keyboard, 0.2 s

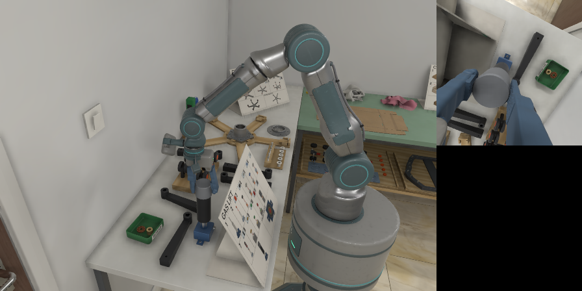R -69 694 870, 0 100 0, -99 0 16, 58. Base. Camera 908, 1 52 86, 100 -1 0

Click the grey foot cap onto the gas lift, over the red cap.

> f5 x10
